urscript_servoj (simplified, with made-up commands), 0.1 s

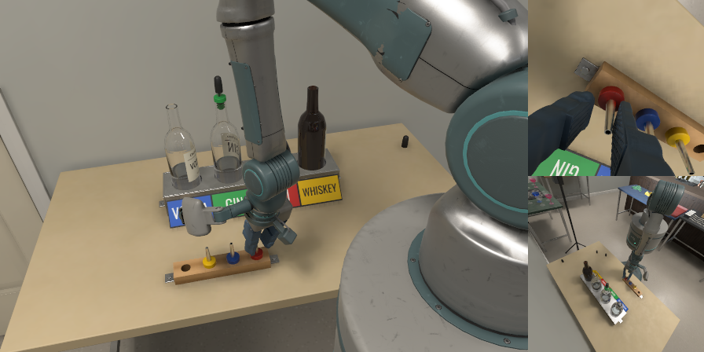R joints -27 64 124 0 -26 10, 425 204 55, 27 14 -95, -30 95 5, 24. Torso joints 364. Base. Camera -203 285 717, 79 -14 -60, -21 -98 -5
servoj([-0.4794, 1.1243, 2.1662, 0.0067, -0.4592, 0.1732])
rq_move(188)
set_torso([0.364])
set_base([0.000, 0.000, 0.0000])

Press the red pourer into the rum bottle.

servoj([-0.4740, 1.1332, 2.1618, 0.0053, -0.4636, 0.1724])
rq_move(211)
